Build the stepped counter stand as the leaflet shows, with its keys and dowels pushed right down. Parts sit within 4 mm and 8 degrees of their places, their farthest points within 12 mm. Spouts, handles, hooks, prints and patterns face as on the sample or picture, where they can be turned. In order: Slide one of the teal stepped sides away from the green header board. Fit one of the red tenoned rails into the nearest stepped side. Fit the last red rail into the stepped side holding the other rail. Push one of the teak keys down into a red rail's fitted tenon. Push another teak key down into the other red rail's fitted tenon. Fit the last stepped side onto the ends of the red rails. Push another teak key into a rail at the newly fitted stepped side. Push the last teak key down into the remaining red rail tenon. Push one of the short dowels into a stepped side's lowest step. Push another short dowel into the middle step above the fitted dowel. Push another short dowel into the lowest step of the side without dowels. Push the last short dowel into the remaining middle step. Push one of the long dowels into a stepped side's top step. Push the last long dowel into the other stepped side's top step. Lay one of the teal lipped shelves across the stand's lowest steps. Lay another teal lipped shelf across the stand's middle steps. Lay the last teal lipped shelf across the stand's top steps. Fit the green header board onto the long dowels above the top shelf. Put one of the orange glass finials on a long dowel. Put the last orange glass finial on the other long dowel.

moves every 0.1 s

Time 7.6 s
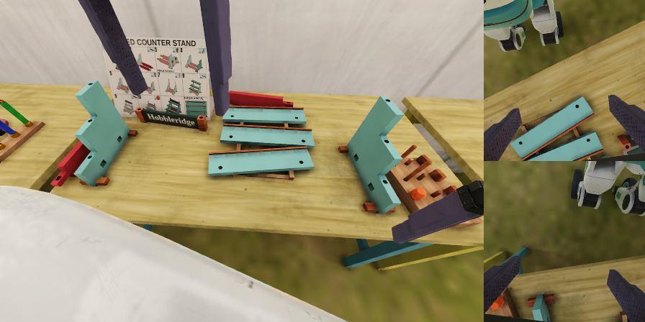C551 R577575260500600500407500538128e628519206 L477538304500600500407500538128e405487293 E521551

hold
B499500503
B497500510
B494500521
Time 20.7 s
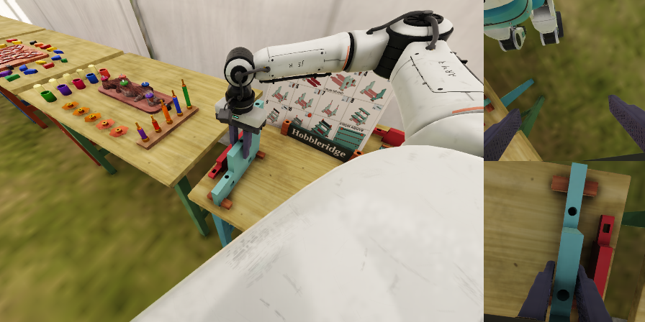C550 R500608343500600500414500552039e573530334 L423539250500600500419500441128e394487182 E463550

R501500500500500500500
hold
hold
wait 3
R500500499
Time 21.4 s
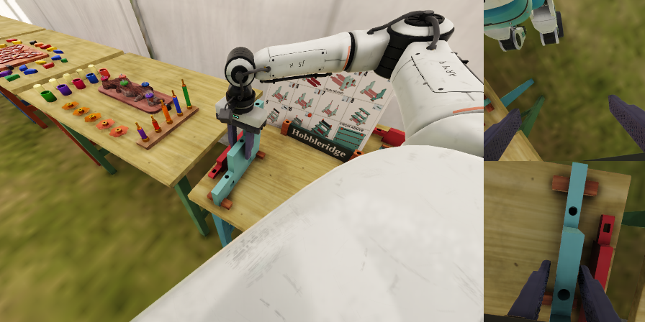C550 R500608343500600500414500552042e574530334 L423539250500600500419500441128e394487182 E463550

hold
hold
hold
R500489500
R500476500
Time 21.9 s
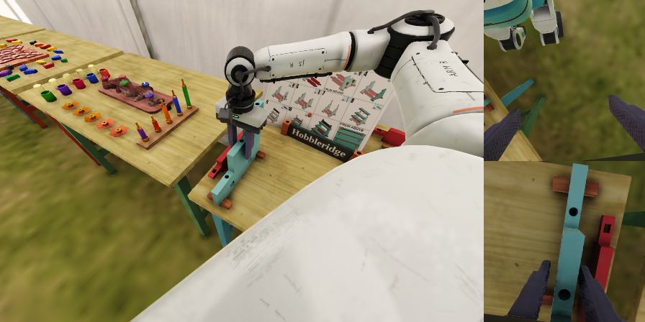C550 R500607343500600500414500552042e574529334 L423539250500600500419500441128e394487182 E463550

R500466500
R499463500e500483497
R491468501498500501500e493484499
R481476504496500502513e484492503
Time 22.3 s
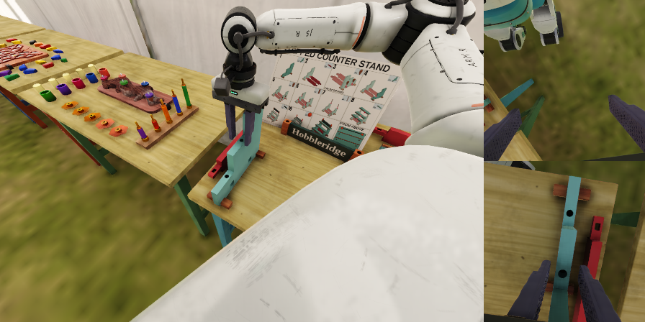C550 R498591343499600499414500552042e573523333 L423538250500600500419500441128e394487182 E463550

R472484512494500503500e475497506
R467489522492500504500e471499506
R476496533492500505500e475503505
R490503542493500505500
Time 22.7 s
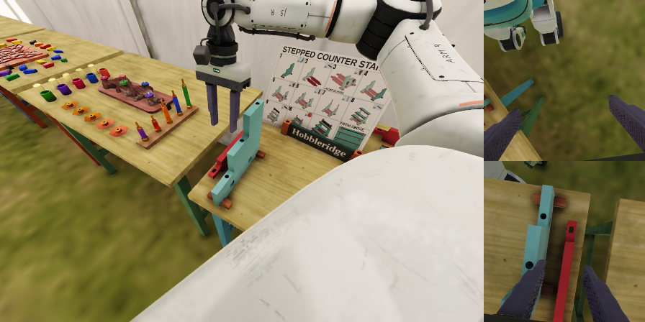C550 R487586352494599488414501552055e562523335 L423538250500600500419500441128e395487182 E463550

R505511546494500504500
R514517546496500503500
R520523542497500503500
R524528537498500502500
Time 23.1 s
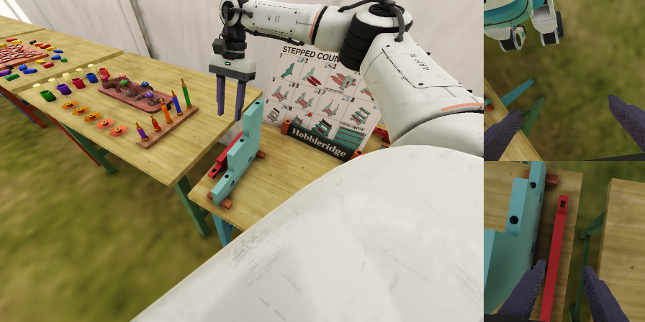C550 R491593371488597480414500551055e557528337 L423538250500600500419500441128e394487182 E463550

R525535528
R524539518500500500500
R519534508500501500500
R511525501500501501500
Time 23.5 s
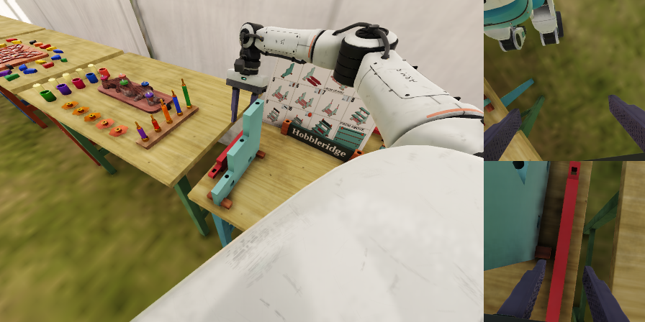C550 R501608379487597478414500552055e558536337 L423538250500600500419500441128e394487182 E463550

R505513499
hold
R500500500
hold
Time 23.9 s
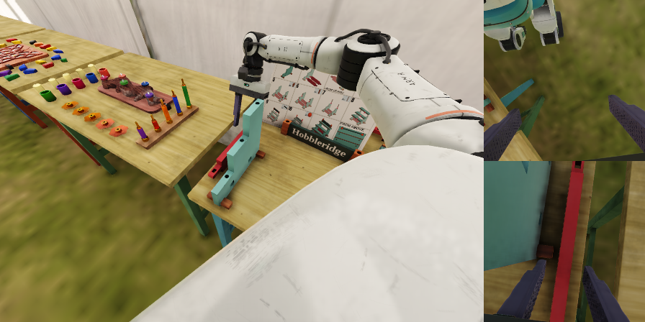C550 R502611379486597478415500552055e560537337 L423538250500600500419500441128e394487182 E463550

R500502500
R500509500
R500518500
R500526501
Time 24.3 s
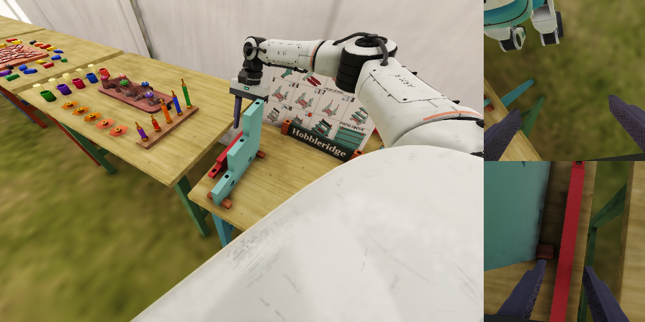C550 R503615379486597478415500552055e560539337 L423538250500600500419500441128e394487182 E463550

R499530501
R500526500
R500518500
R500509500
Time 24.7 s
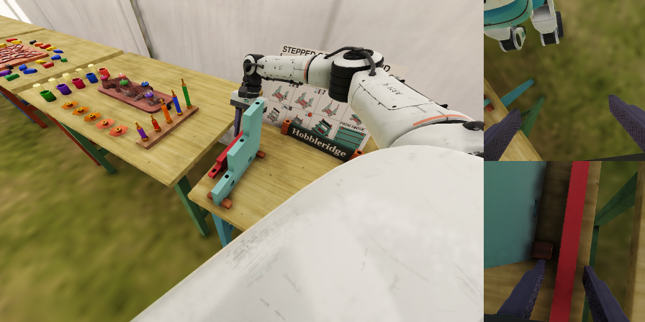C550 R502626379486597478415500552055e558544337 L423538250500600500419500441128e394487182 E463550

hold
hold
R500500500500500500460
R500500500500500500460
R500500500500500500460
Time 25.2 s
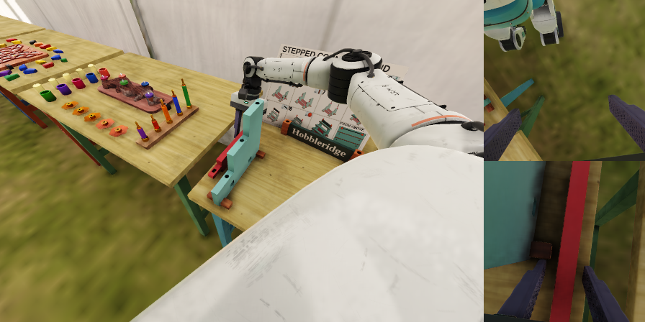C550 R502627379486597478415500552044e558545337 L423538250500600500419500441128e394487182 E463550

R500500500500500500460
R500500500500500500478
hold
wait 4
R500489500e501491501
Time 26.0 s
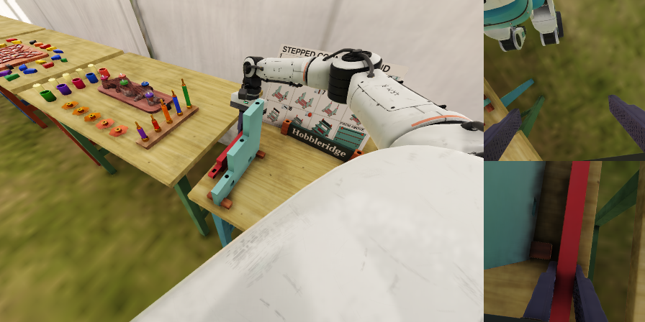C550 R502627379486597478415500552022e558545337 L423538250500600500419500441128e394487182 E463550

R500476500
R499461500
R499452499
R497447497499500500500
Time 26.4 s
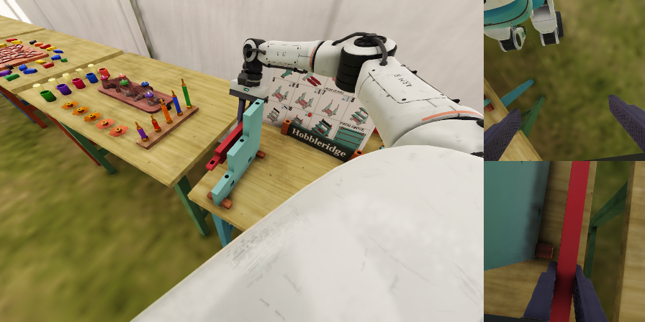C550 R502612379486597479415499552022e560537337 L423538250500600500419500441128e394487182 E463550

R496446495
R495446493
R495446491
R495448486499501500500
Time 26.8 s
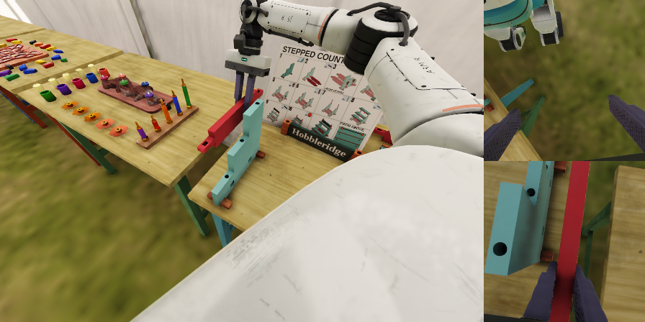C550 R500589376487597478415500552022e561528336 L423538250500600500419500441128e394487182 E463550

R495450481e506479495
R499454474500502500500e514480494
R504459467500504500500e522484493
R511468461499505501500e531491491
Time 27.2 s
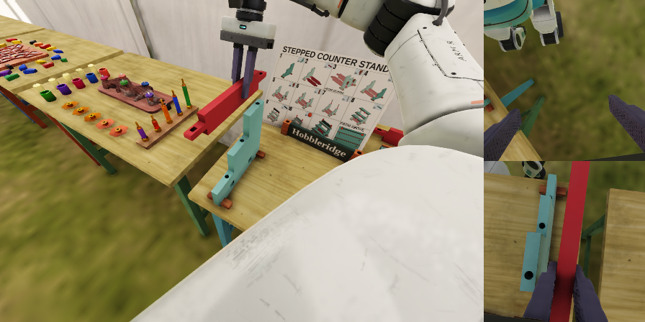C550 R500569366486597480417500556022e567520334 L423538250500600500419500441128e394487182 E463550

R517478456498506501500e537497489
R520493453498508500500
R519505453498510500500
R516519456498512501500
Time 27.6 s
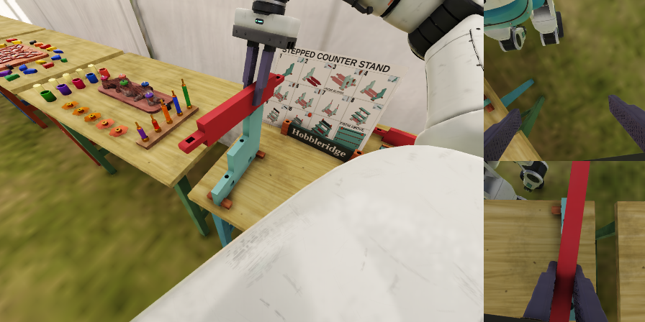C550 R507565346484597482424499565022e584521328 L423538250500600500419500441128e394487182 E463550

R514531461498513501500
R512540467499513500500
R511545473499514500500
R511547480498514500500
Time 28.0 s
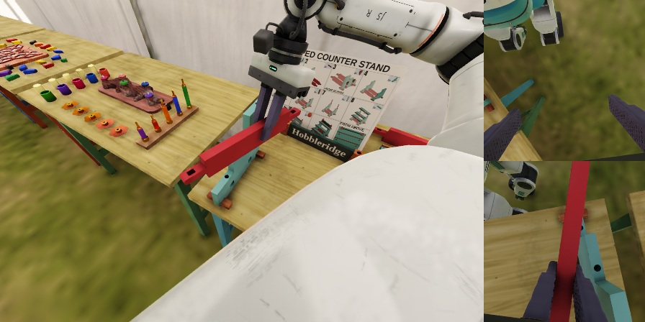C550 R513582331480597486440499580022e598530321 L423538250500600500419500441128e394487182 E463550

R512546485498514501500
R511537490499511501500
R509526494500508500500
R504512498500504500500
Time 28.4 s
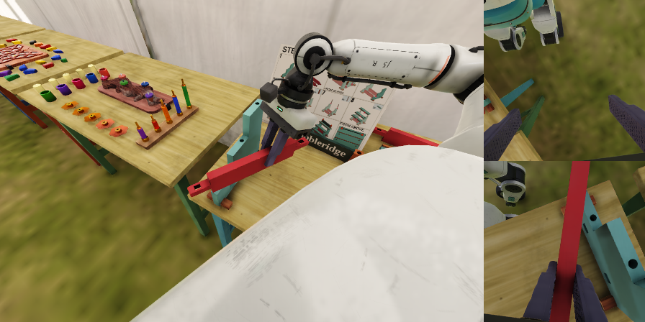C550 R517599326477597489455500589022e605535315 L423538250500600500419500441128e394487182 E463550

R501503500
hold
hold
B499500499
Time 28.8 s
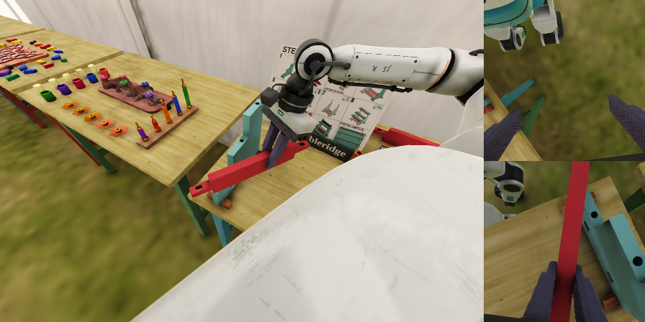C550 R517600326477597489455500589022e605536315 L423538250500600500419500441128e394487182 E463550

B496500490
B489500474
B482501458
R502498499 L502499500 B477501445
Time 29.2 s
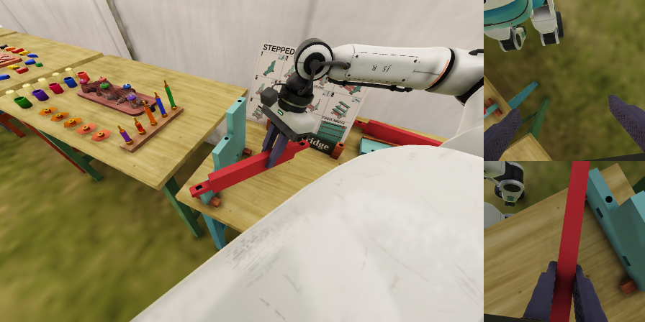C550 R518600326478597489455500589022e602535318 L423538250500600500419500441128e394487181 E463550

R502498499 B475501438
B474501438
B477502444
L500500499 B481501455
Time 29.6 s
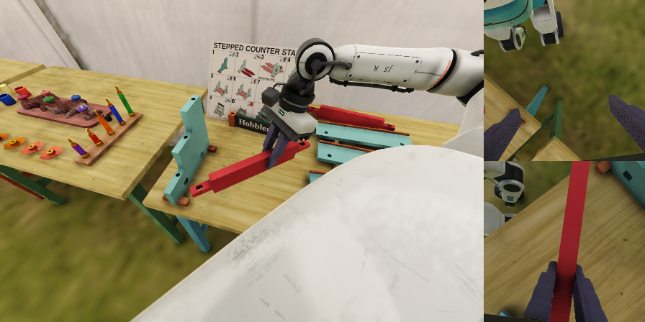C550 R518599326477597489455500589022e603536317 L423538250500600500419500441128e394487181 E463550

B488501470
R498500500 B496500486
B509500488
R499499500499500500500 L498501500 B523499474
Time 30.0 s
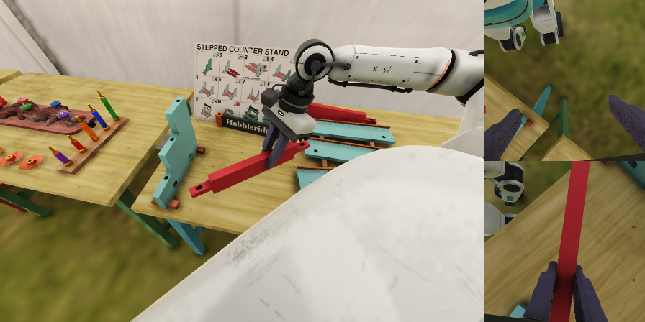C550 R517599326477597489455499589022e605536315 L423538250500600501419500441128e395487181 E463550

B536499456
B542498447
L500500502 B541498448
B533498457
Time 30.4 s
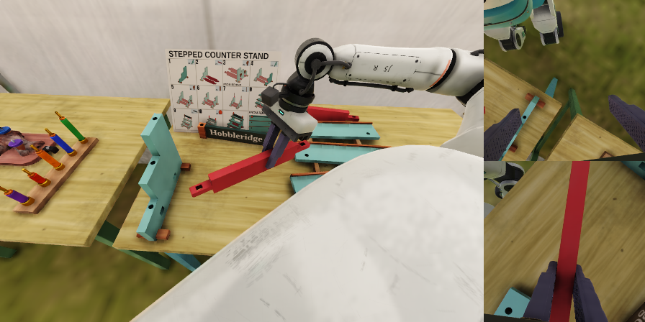C550 R518599326477597488455500589022e605536314 L423539250500600500419500441128e396487178 E463550

B520499474
L501499497
R500498498
hold
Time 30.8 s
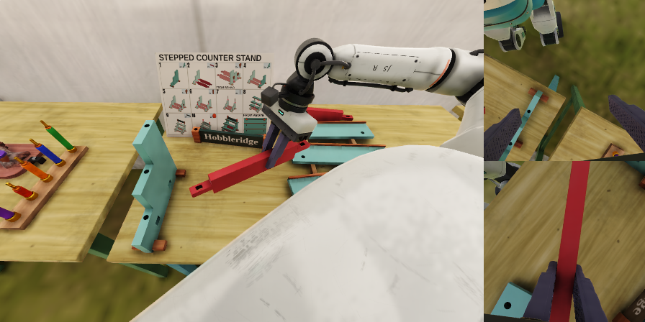C550 R518599326477597488455500589022e605536315 L423538250500600500419500441128e394487183 E463550

hold
hold
hold
hold
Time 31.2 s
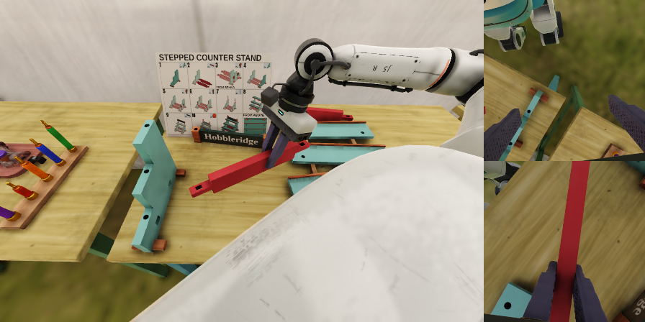C550 R518599326477597488455500589022e606536315 L423538250500600500419500441128e394487182 E463550

E506499
E525496
E547493
E558491
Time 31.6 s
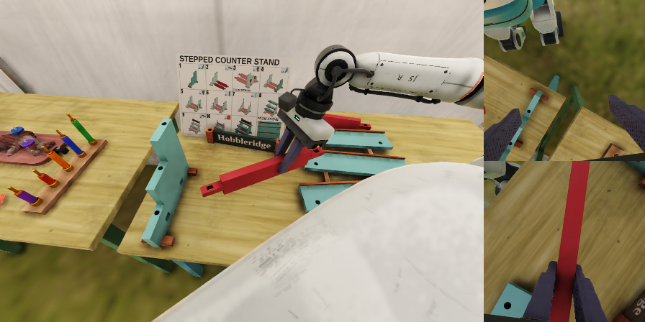C549 R529600323476597491466500594022e615536301 L426539259500600500413500451128e389488195 E470549

E547493
hold
hold
hold
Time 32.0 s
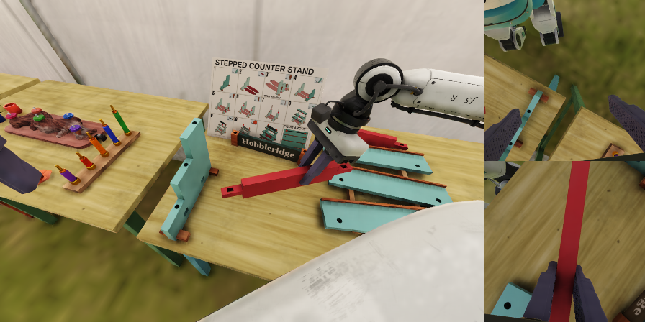C548 R541600318475597494479500598022e623536285 L431539267500600500407500463128e386488209 E477548

hold
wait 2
R495502500500503500500 L501509507499498499460
R489506501500507501500 L502519515498496498460
R483511501500511501500 L504529523497494497460
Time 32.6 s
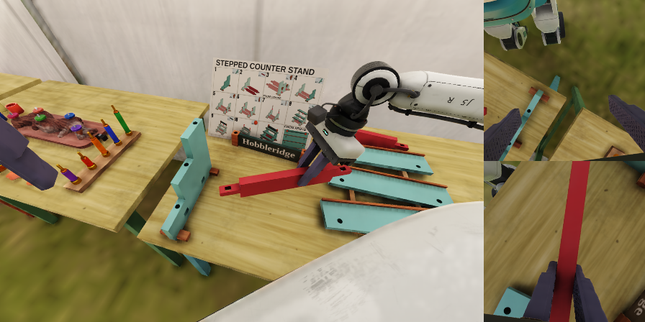C548 R539602318475597496484500599022e623536287 L431543271501600498408501460128e386489212 E477548

R479515502500514500500 L506535529497493496500e502505527
R477519502500515500500 L507538531496492495500e503507530
R477522502500515501500 L507539532496490494460e503510531
R479524502500515501500 L508539533497489493460e502514531
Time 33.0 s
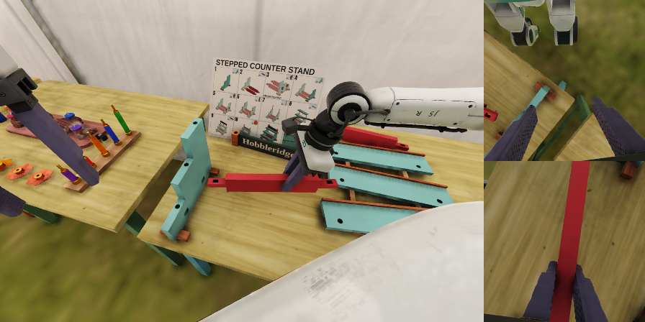C548 R529610319475597502507500600022e617536295 L434559284509599492414504449073e388492226 E477548

R482527503500514501500 L508538534497488492469e502517531
R487529503500513501500 L508537534496487491500e502520531
R491528503500510501500 L508537534496487491500e502523530
R496523502500505501500 L509537534497488491500e503525528
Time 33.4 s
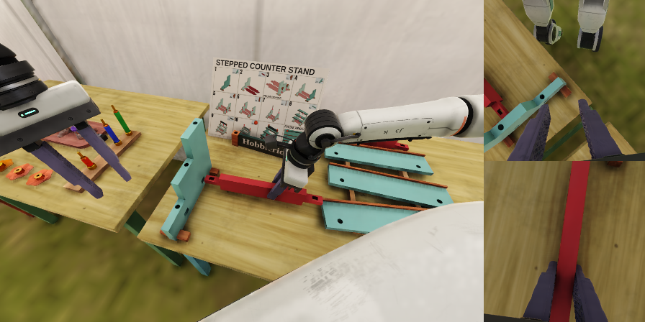C548 R523623321476597506526500597022e611539301 L438576298523596488426509433042e389501240 E477548

R499516501 L510537535498488490500e504527527
R500508500 L510536535498487490500
L510536535499488491500
L510537536499488491500
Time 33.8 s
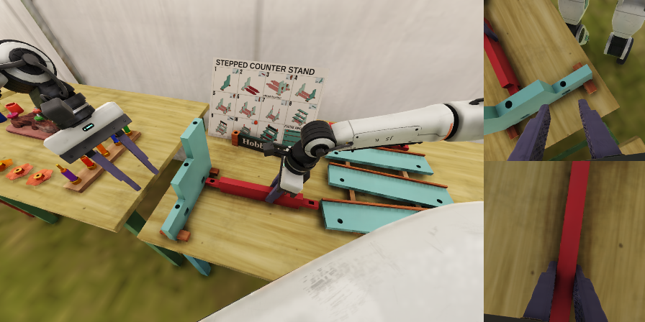C548 R523628321475597507527500596022e610540302 L443593314539592489441515420042e392513252 E477548

L511537536500488490500
L512536536500489490500
R500499500500501500500 L512536535500489491500
L513537535501489491500e518536519
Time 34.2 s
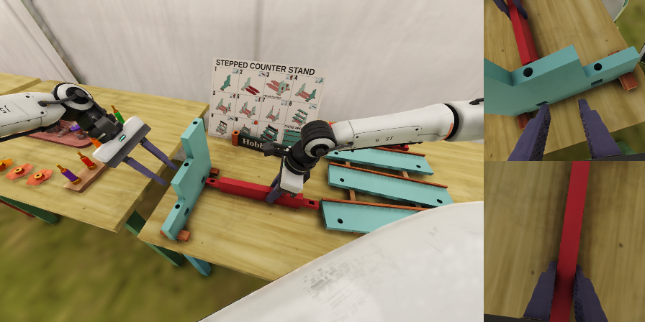C548 R523628321475597507527500596022e610540302 L448609329553585495458520412042e397531262 E477548

L513536534502490492500
L512531528502491493500
L512525519502493495500
L513519509501496497500
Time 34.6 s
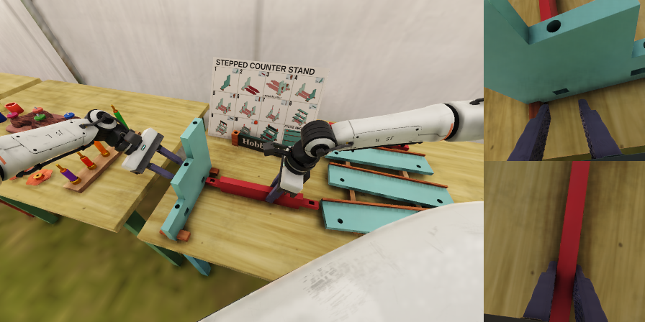C548 R523628321475597507528500596022e610540302 L454623340562579503472525407042e406545268 E477548

L513513501
L508507499
hold
hold
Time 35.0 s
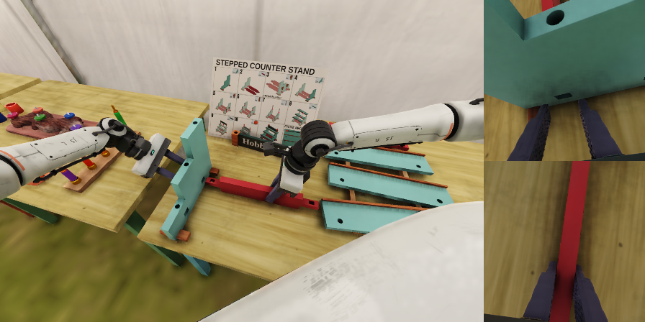C548 R523628321475597507528500596022e610540302 L457627340562578504474526407042e407547268 E477548

hold
hold
hold
R495499500 L503500499
R490499501 L505500498
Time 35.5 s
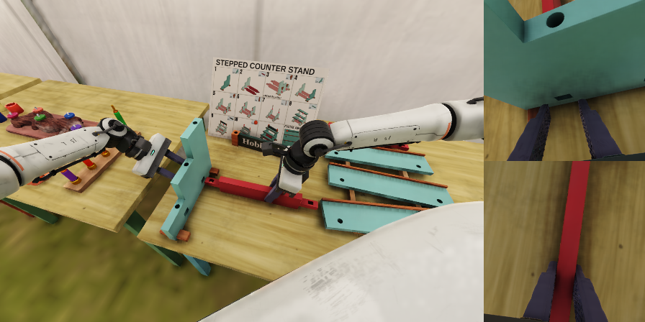C548 R521628321476597507528500596022e609540303 L458627340562578504474526407042e407547268 E477548

R488499502 L506501498
R489499502 L505501498
R488499503 L507500497
R485499504 L509500497
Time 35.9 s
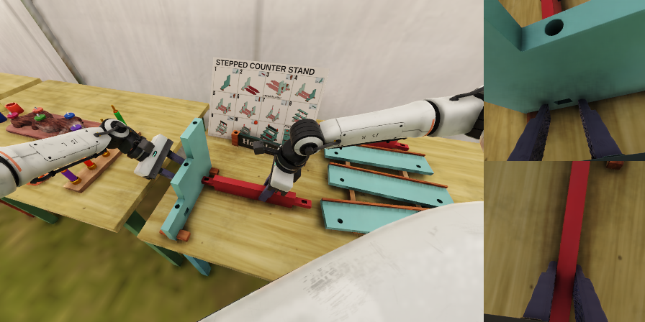C548 R517628322476597507528500596022e605541307 L459627340562579505474526407042e406546268 E477548

R483499504 L510500497500501499500
R481499504
R481499505
R481500505
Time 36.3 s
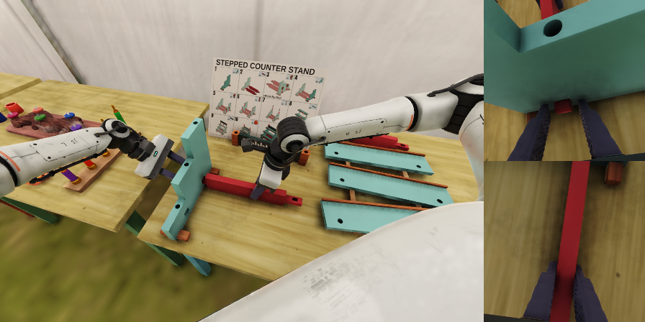C548 R510628324476597507528500596022e599541311 L460627340561579505473526407042e406546268 E477548

R481500504
R483499504e484498509
R488499503e489498506
Re490498505
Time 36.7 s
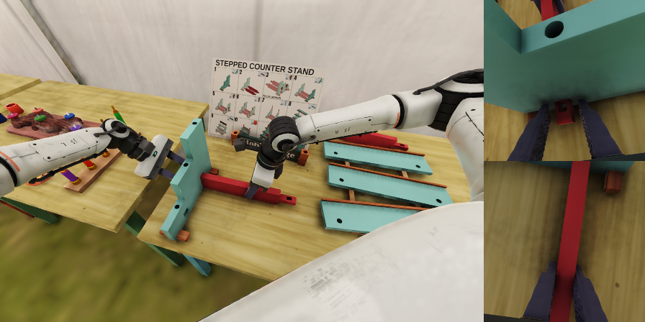C548 R506628325476597507528500596022e594541314 L459627340561579505473526407042e406546268 E477548

hold
hold
R495498501 L505499499500500499500
R499499500500500501519 L500499501500500500500
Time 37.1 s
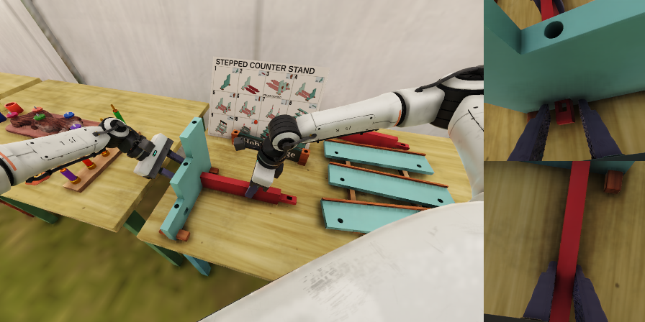C548 R507627325476597507528500596022e594540314 L459626340560580505473526407042e405545267 E477548

R500499500 L498499501
L498500501
R500499500
R501500500500500500500
